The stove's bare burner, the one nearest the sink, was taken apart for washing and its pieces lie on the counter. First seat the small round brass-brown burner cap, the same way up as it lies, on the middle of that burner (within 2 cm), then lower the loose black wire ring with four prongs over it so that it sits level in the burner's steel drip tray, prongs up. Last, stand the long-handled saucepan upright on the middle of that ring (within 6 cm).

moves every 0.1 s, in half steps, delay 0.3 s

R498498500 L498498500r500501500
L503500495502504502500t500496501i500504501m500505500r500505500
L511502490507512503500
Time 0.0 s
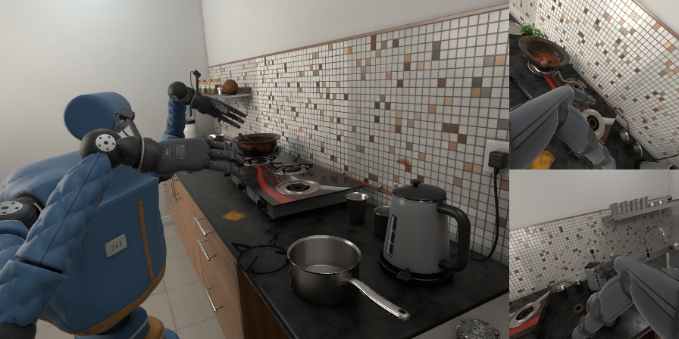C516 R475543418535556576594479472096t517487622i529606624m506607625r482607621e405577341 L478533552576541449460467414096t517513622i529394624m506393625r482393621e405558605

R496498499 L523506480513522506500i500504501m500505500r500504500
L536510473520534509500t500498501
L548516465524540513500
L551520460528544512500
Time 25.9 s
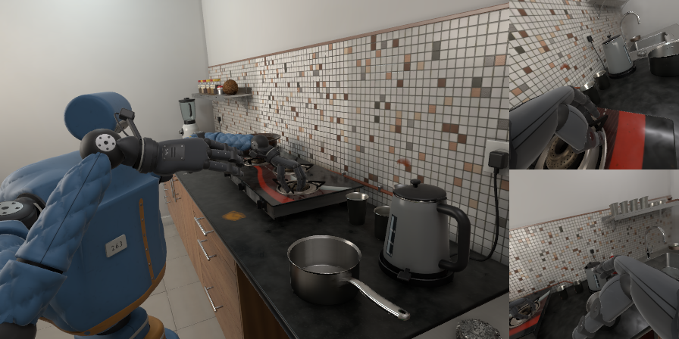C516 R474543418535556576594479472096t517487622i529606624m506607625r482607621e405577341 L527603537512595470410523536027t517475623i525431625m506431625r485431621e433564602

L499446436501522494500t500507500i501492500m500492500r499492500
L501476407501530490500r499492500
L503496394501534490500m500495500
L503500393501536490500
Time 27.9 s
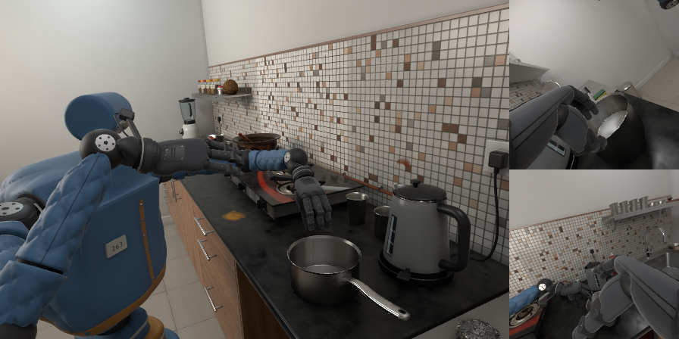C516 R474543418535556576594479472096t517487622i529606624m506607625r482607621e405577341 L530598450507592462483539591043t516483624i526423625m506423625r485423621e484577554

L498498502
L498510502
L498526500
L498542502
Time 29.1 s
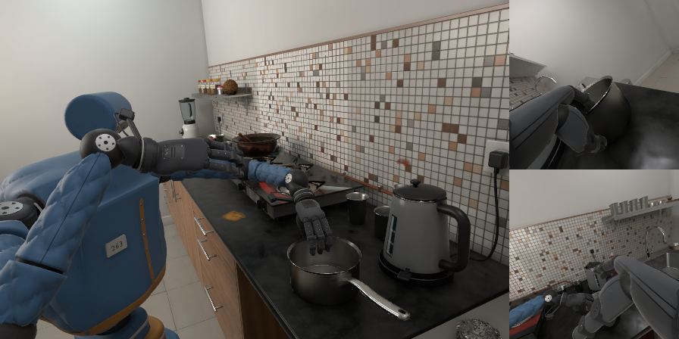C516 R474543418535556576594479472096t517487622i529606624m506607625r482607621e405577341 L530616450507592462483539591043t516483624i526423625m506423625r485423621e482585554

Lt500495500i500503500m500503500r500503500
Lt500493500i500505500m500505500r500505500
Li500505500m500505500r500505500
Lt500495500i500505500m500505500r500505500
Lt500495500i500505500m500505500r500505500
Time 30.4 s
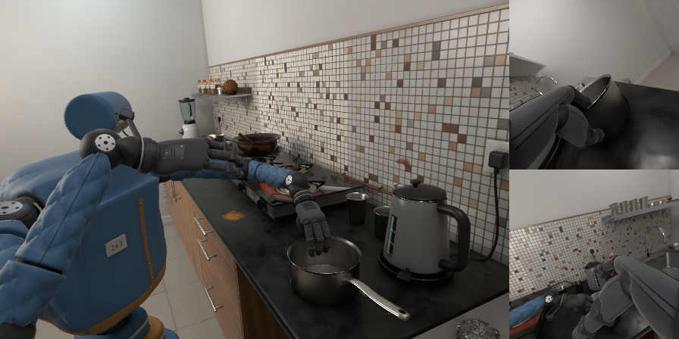C516 R474543418535556576594479472096t517487622i529606624m506607625r482607621e405577341 L530617450507592462483539591015t517469624i525437625m506437625r486436621e482585554

Lt500499500i499506500m500506500
Lt500500499m500506499
Lt501491497i500505498m500501499r500502499
Lt503476491i499512494m500503497r500504499
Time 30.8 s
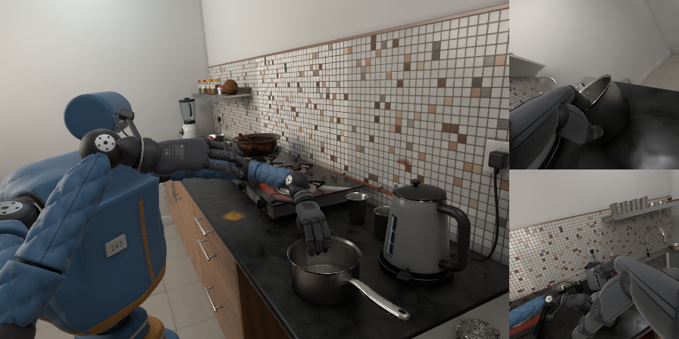C516 R474543418535556576594479472096t517487622i529606624m506607625r482607621e405577341 L530617450507592462483539591004t517464624i524444625m506443625r486438622e482585554

Lt505466484i499517491m500506496r500505498
Lt505465483i499518491m500508496
L498486500t505467483m500508496r500506498
L498474500
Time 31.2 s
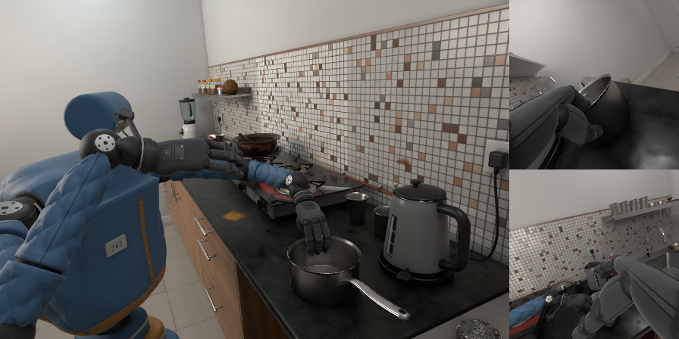C516 R474543418535556576594479472096t517487622i529606624m506607625r482607621e405577341 L530617450507592462483538591000t516463624i524447625m506446624r486438621e482585554

L498458500
L498448500
L498448498
L496456499494500499500
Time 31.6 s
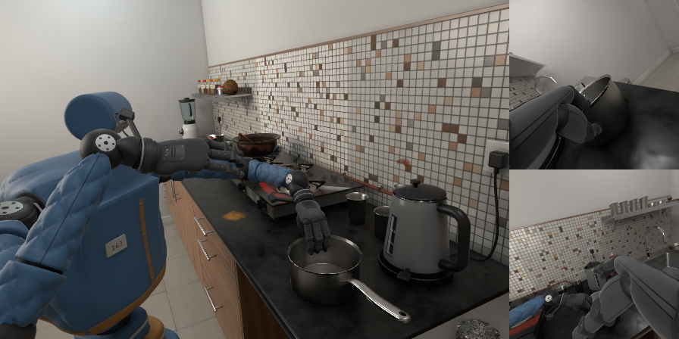C516 R475543418535556576594479472096t517487622i529606624m506607625r482607621e405577341 L530616450507593463483538591000t516461623i524447624m506446624r486438621e483585554

L496472501
hold
hold
hold
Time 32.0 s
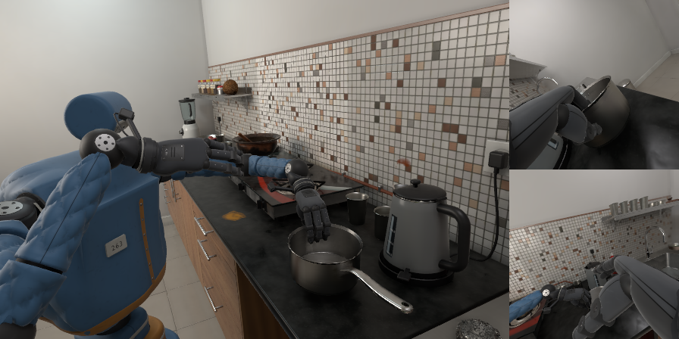C516 R474543418535556576594479472096t517487622i529606624m506607625r482607621e405577341 L530607450507593463483538591000t516461623i524447624m506446624r486438621e483581554

L496492501494500499500
hold
L494484503493500497500
L489470510t506467484r501507497
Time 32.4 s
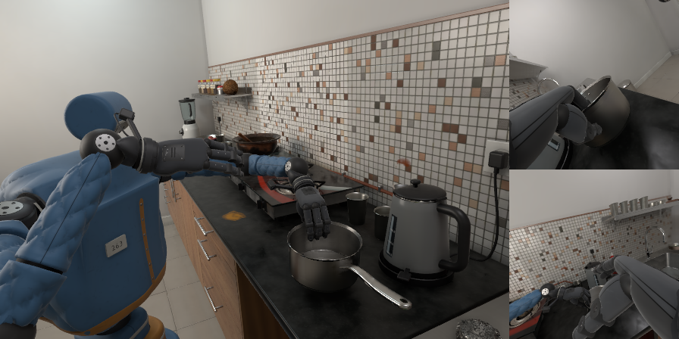C516 R474543418535556576594479472096t517487622i529606624m506607625r482607621e405577341 L530606450507593463483538591000t516461623i524447624m506446624r486438621e483581554

L480446519493500497500
L470424529492500497500e492472529
L463412540490500497500e486466540
L461412554490500497500
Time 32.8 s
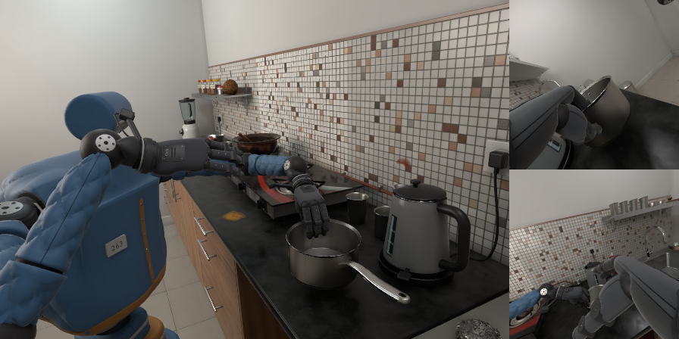C516 R475543418535556576594479472096t517487622i529606624m506607625r482607621e405577341 L530603451507592461483539590000t516461623i524447624m506446624r486438621e483580555

L462424570492500499500
L464442584492500499500
L467462596
L470480603
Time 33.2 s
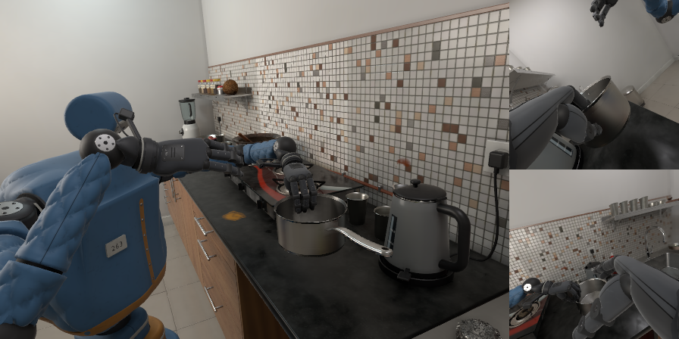C516 R474543418535556576594479472096t517487622i529606624m506607625r482607621e405577341 L523587459509590458483543589000t516461623i524447624m506447624r486439621e479573565

L475490607
L479494606496498501500
L481496606496494501500
L485496609496492499500
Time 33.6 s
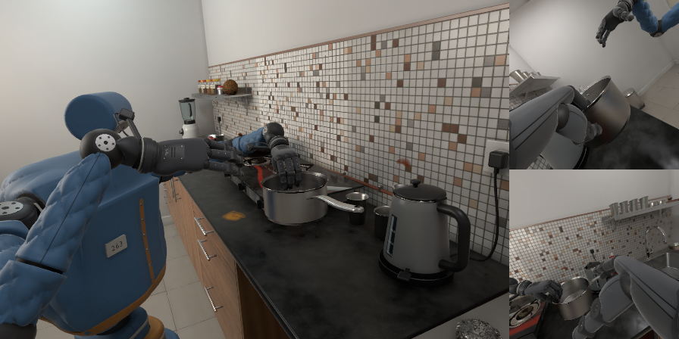C516 R474543418535556576594479472096t517487622i529606624m506607625r482607621e405577341 L516578480509589456483545588000t516461623i524447624m506447624r486439621e467571581

L491496608498488498500
L497494607498482500500
L501496609496478501500e431480528
L505496608496474501500
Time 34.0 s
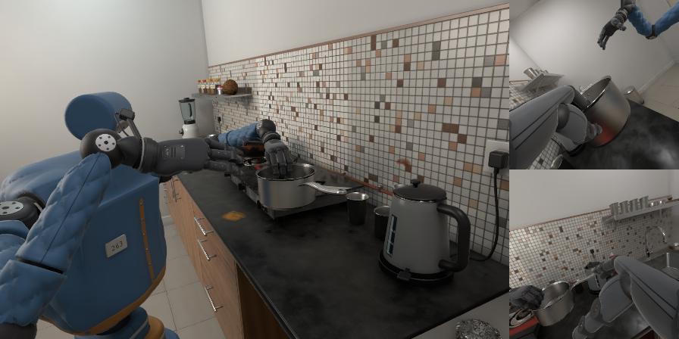C516 R474543418535556576594479472096t517487622i529606624m506607625r482607621e405577341 L512578504511589456480545587000t516461623i524447624m506447624r486439621e449567595

L507496606496470499500
L509496606498468498500
L511494605498468498500
L513494603498468498500
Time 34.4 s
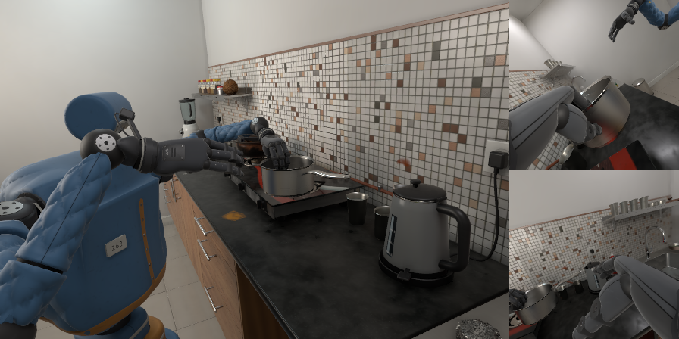C516 R475543418535556576594479472096t517487622i529606624m506607625r482607621e405577341 L513579528517589458465545582000t516461623i524447624m506447624r486439621e432562602

L512498597498470498500
L509500588498472498500
L506510570498480498500
L500524544497490496500t507467483m500506497
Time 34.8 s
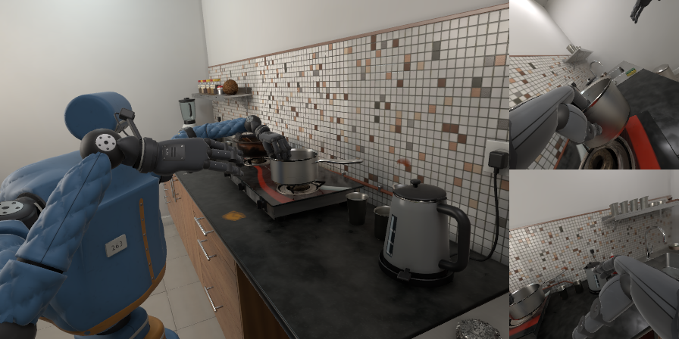C516 R475543418535556576594479472096t517487622i529606624m506607625r482607621e405577341 L517579552527589464446545571000t516461623i524447624m506447624r486439621e420559604

L497530523
L495522509
L496514501502500498500t503482493i499510496m500503498r500503499
Lt499500500i500500501m500501500r500501500
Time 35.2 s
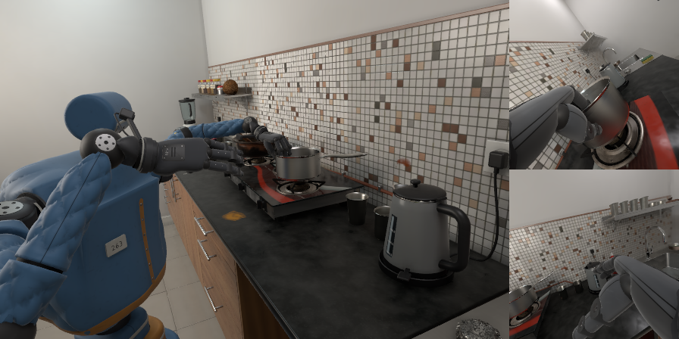C516 R474543418535556575594479472096t517487622i529606624m506607625r482607621e405577341 L519582567531590468436544562000t516461623i524446624m506447624r486440621e415558605

Lt500501500i500499500m500499500r500499500
Lt500501500i500499500m500498500r500499500
Lt500501500i500499499m500498500r500498500
Lt500502500m500497500r500497500
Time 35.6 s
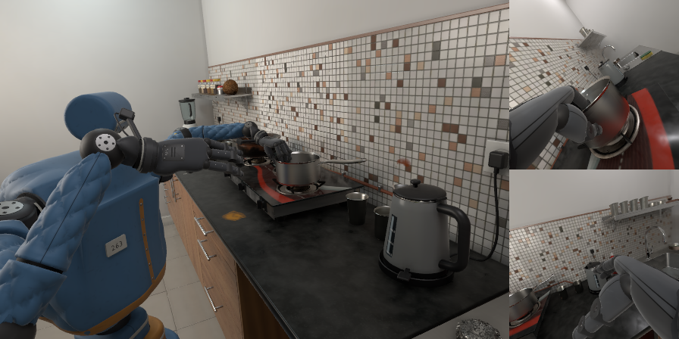C516 R474543418535556576594479472096t517487622i529606624m506607625r482607621e405577341 L519588570531590470435544563000t517462623i524446625m506446624r486439621e414559605

Lt500508499i501492499m500492500r499492500
Lt501515499i501486499m500487500r499487500
Lt501516499i502483500m500483500r499488500
Lt500512500i501487500m500486500r499488500
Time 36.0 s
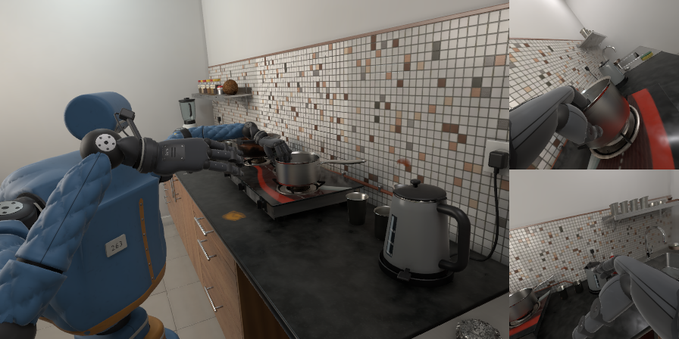C516 R474543418535556575594479472096t517487622i529606624m506607625r482607621e405577341 L519588570532590469436544562004t516464624i524443625m506444624r486437621e414559605

Li501493501r499494500
Lr500498500
Lr500502500
Lr500503500
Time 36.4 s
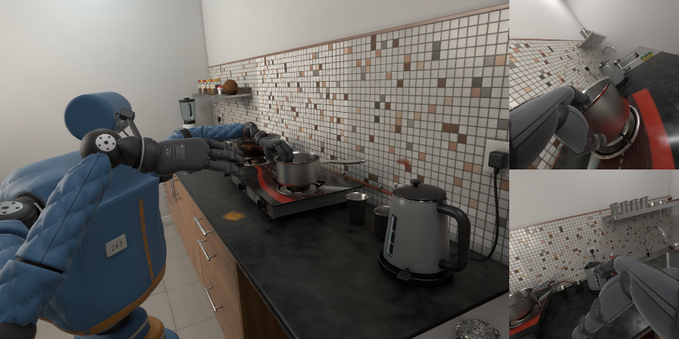C516 R475543418535556576594479472096t517487622i529606624m506607625r482607621e405577341 L519588569532589469436545562038t517481623i526426624m506426624r485422621e414559605

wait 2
L498480500
L498460500
L498436498
L493418497
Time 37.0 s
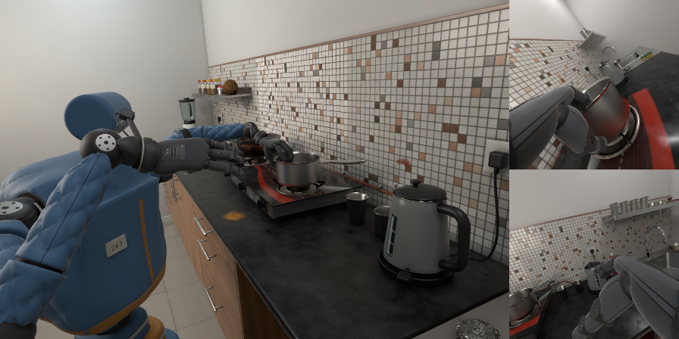C516 R474543418535556576594479472096t517487622i529606624m506607625r482607621e405577341 L519588569532589469436545562044t517484623i526423625m506423624r485422621e414559605

L476414489500494500500
L453418481500488500500
L430436474500482498500
L414456466500478498500
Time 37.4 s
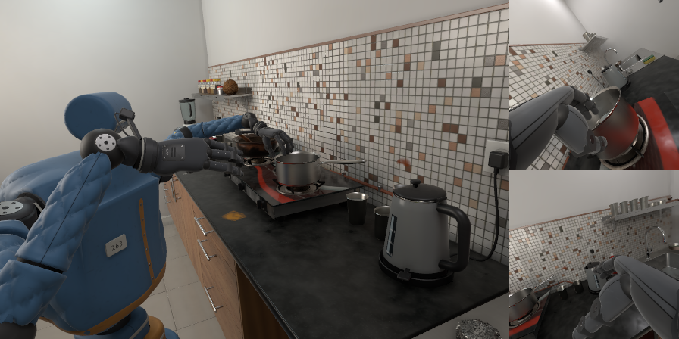C516 R475543418535556576594479472096t517487622i529606624m506607625r482607621e405577341 L519575570532590469436545562044t517484623i526423625m506423624r485422621e415557605

L412466464500478500500
L419470467500480500500e414482478
L438476475498486500500e446506488
L459484484498490500500e469514494
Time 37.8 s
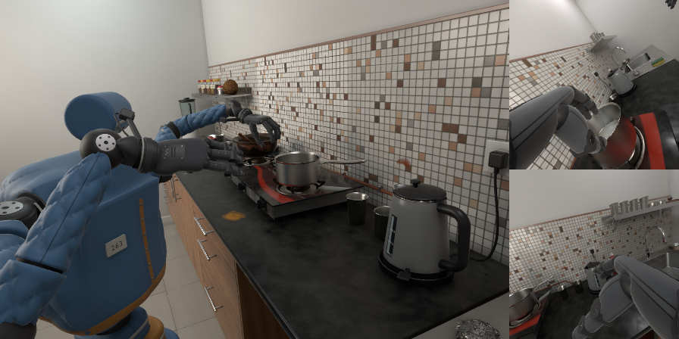C516 R474543418535556576594479472096t517487622i529606624m506607625r482607621e405577341 L505562564536589474428545553044t517484623i526423625m506423624r485422621e399550603

L481492493e490508499
Le502502502
L496496501
hold
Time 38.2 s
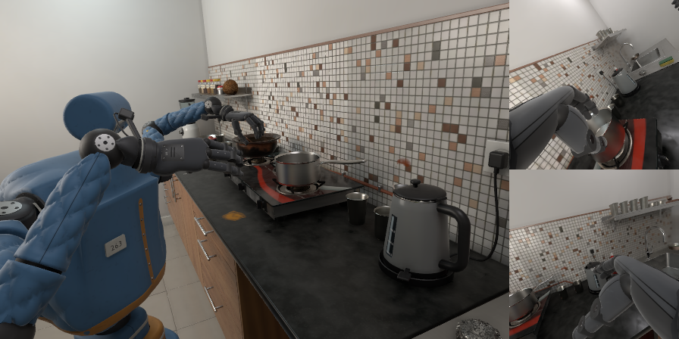C516 R474543418535556576594479472096t517487622i529606624m506607625r482607621e405577341 L492557559540589478422545544044t517484623i526423625m506423624r485422621e384550600

hold
hold
hold
hold
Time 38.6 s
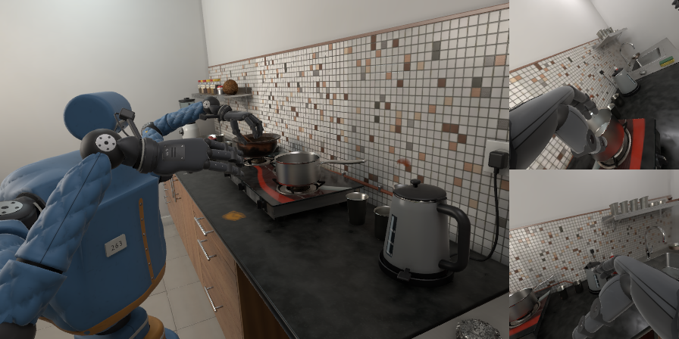C516 R475543418535556576594479472096t517487622i529606624m506607625r482607621e405577341 L491557559539589478422545544044t517484623i526423625m506423624r485422621e384550600

hold
hold
hold
hold
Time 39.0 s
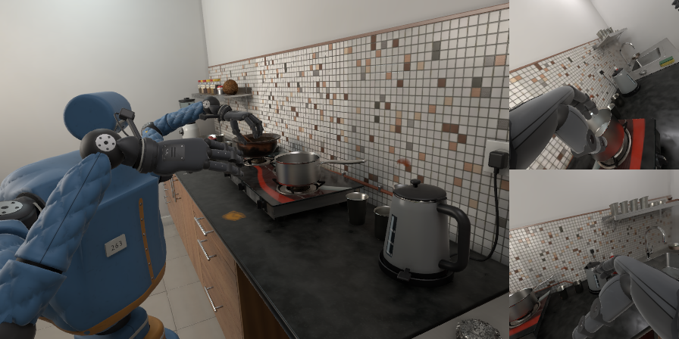C516 R474543418535556576594479472096t517487622i529606624m506607625r482607621e405577341 L491557559539589478422545544044t517484623i526423625m506423624r485422621e384550600

hold
hold
hold
hold
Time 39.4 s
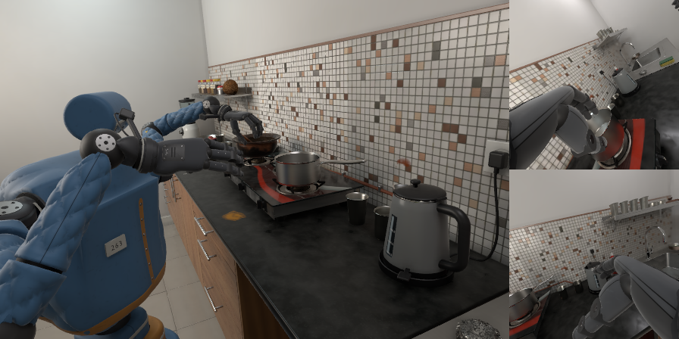C516 R474543418535556576594479472096t517487622i529606624m506607625r482607621e405577341 L491557559539589478422545544044t517484623i526423625m506423624r485422621e384550600

done
